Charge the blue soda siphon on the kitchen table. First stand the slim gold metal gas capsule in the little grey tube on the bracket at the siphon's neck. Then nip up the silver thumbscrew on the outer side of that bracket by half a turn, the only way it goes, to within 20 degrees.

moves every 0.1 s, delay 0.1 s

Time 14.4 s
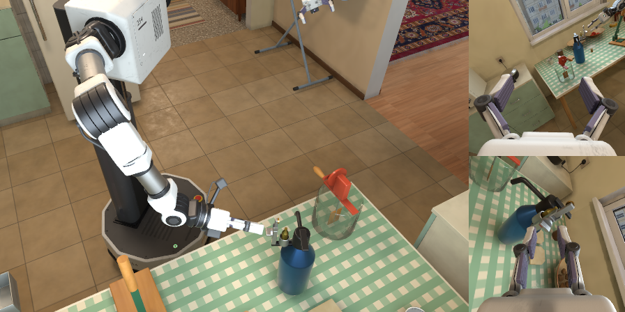C545 R514722401594535501528426439032e432631410 L577672601511507401409540492096e512615658

R498504501484495491500
R498504501484496491500
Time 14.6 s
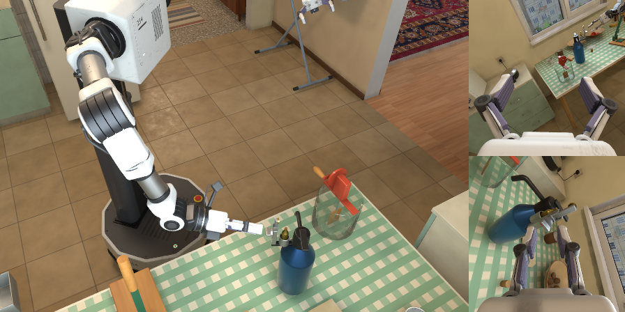C545 R514723401596529501525418449032e434634410 L577672601511507401409540492096e512615658

R498504501484497490500
R499504501484497490500
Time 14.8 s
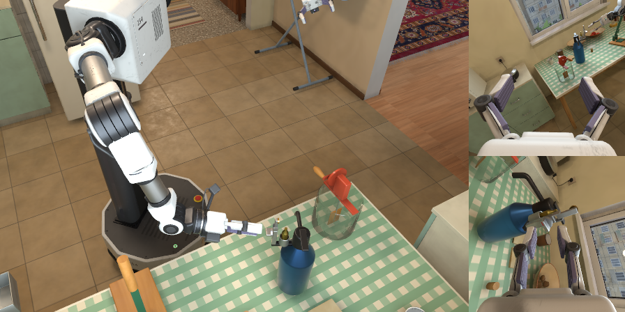C545 R514724401597523501521411460032e436637411 L577672601511507401409540492096e512615658

R499504500483497490500
R499504500483498490500
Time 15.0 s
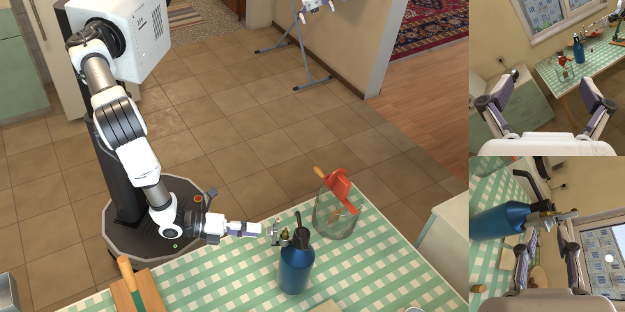C545 R514725401599514501514404474032e441643413 L577672601511507401409540492096e512615658

R499504501484499491500
R499504501487500492500
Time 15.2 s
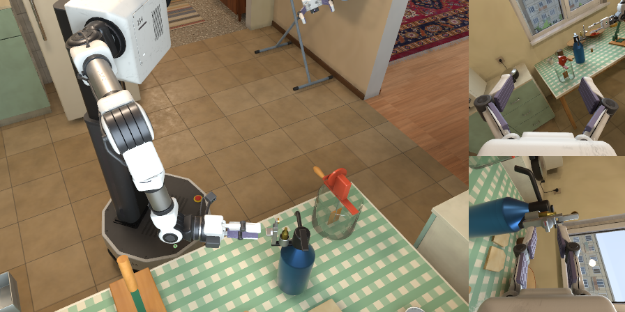C545 R514726401600509501509402484032e442645413 L577672601511507401409540492096e512615658

R499502501490500494500
R499501501494500496500
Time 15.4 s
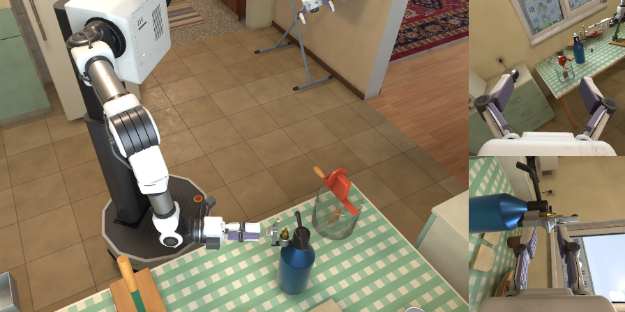C545 R514727401600503501503400494032e445649415 L577672601511507401409540492096e512615658

hold
hold
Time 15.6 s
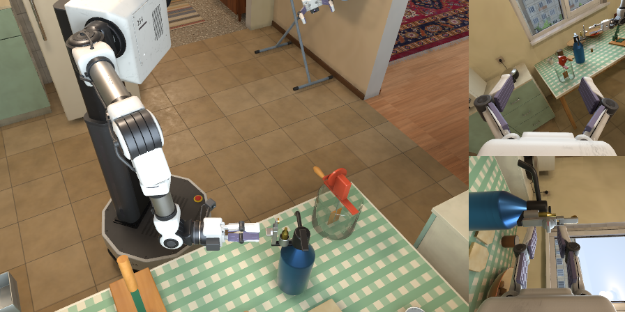C545 R514728401600500501500400500032e446651415 L577672601511507401409540492096e512615658

hold
R502498500
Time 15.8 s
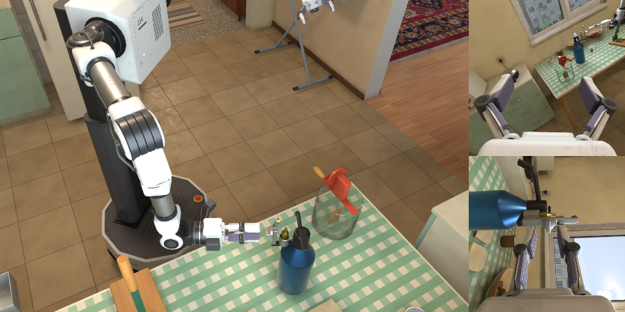C545 R514728401600499501499400500032e446651415 L577672601511507401409540492096e512615658

R506497500500501501489
R511497500
